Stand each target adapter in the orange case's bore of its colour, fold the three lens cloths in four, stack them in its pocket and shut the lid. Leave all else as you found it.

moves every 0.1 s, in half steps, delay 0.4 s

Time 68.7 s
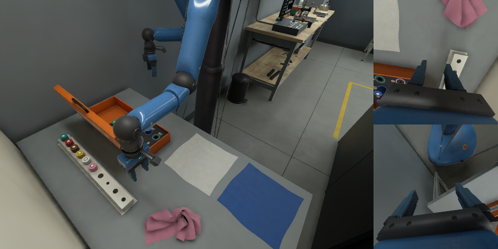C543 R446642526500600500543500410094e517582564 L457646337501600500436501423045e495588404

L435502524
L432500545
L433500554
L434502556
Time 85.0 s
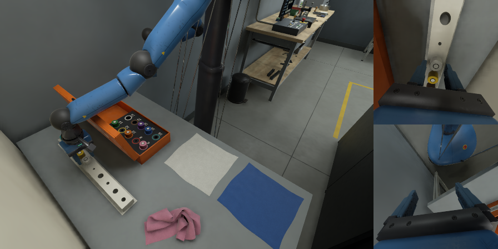C543 R446642526500600500543500410094e517582564 L397659365493600505436500423045e462570404

L500508500
L500504500
L501502502
hold
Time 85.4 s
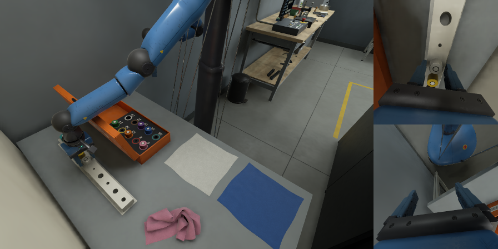C543 R446642526500600500543500410094e517582564 L397661365493600505436500423045e460568402

hold
L500500500
hold
hold
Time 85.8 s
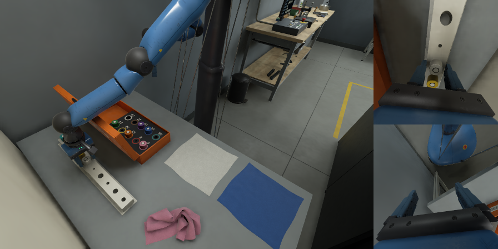C543 R446642526500600500543500410094e517582564 L397662365493600505436500423045e460567402

L500498500500500500460
L500498500500500500460
L500500500500500500460
hold
L500500500500500500462
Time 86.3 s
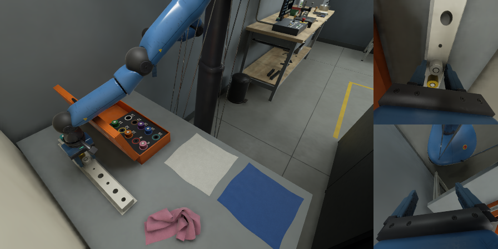C543 R446642526500600500543500410094e517582564 L397662365493600505436500423045e460567402

hold
hold
hold
hold
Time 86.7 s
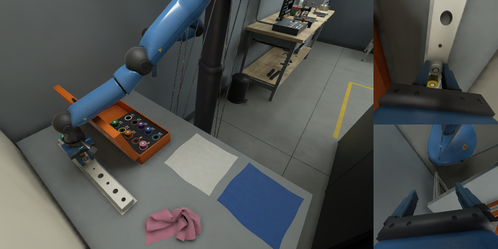C543 R446642526500600500543500410094e517582564 L397662365493600505436500423031e460567402

hold
L500492500
L500484500
L500472500
L502460499
L508448495
L515444486
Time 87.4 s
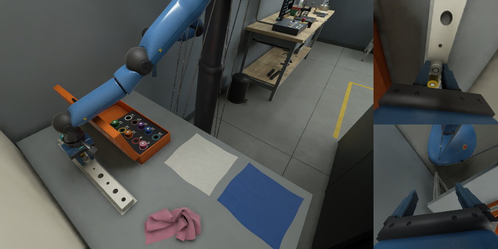C543 R446642526500600500543500410094e517582564 L397661365493600505436500423031e461569403

L529456467
L546472450
L559484444
L566494444
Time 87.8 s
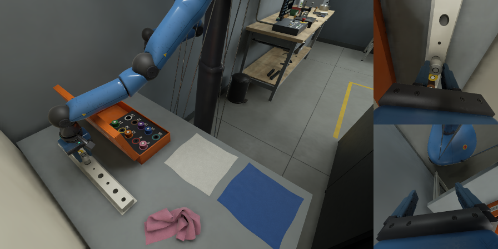C543 R446642526500600500543500410094e517582564 L398651364493600505436500423031e466575406

L568496443
L567496446
L568496447
L567496446
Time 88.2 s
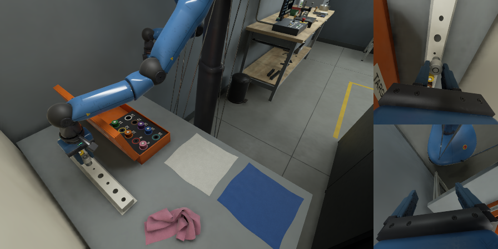C543 R446642526500600500543500410094e517582564 L409646353493600506436500423031e473577402

L567498446
L567498446
L567496446
L566494454
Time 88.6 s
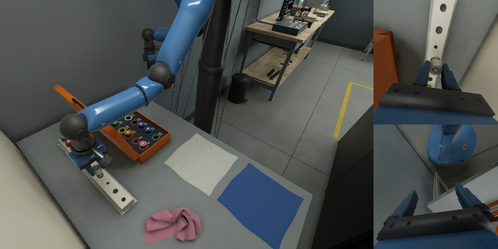C543 R446642526500600500543500410094e517582564 L426645339493600506436500423031e481579397

L564494481
L562494513
L560492543
L556490562
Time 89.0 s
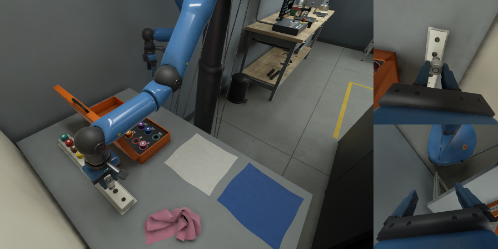C543 R446642526500600500543500410094e517582564 L439645329493600506436500423031e487578392

L555490569
L554490567
L554490567
L554490567
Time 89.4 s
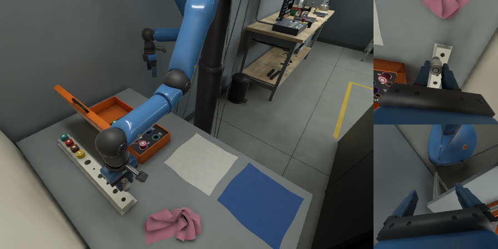C543 R446642526500600500543500410094e517582564 L453644333493600505436500423031e496587403

L554492567
L552492567
L544490569
L530490571
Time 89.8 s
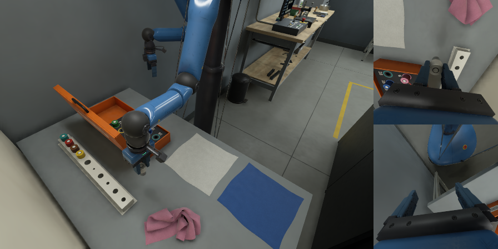C543 R446642526500600500543500410094e517582564 L466641350493600505436500423031e505595418

L505492575
L481494578
L469494579
L466492581
